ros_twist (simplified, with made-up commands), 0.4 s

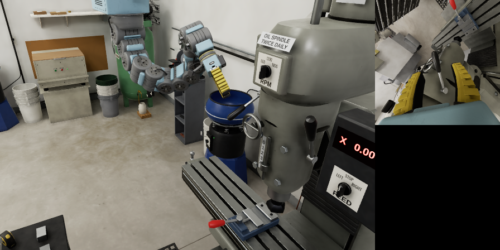R 734 139 1511, 68 11 -72, -65 54 -53, 62. Base. Camera 1460 -429 1869, -77 44 -47, 49 87 1

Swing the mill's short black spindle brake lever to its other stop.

twist: {linear: {x: 0.020, y: 0.000, z: -0.020}, angular: {x: 0.00, y: 0.00, z: 0.00}}
gripper: {position: 0.050}
cmd_vel: {linear: {x: 0.000, y: -0.001}, angular: {z: 0.000}}
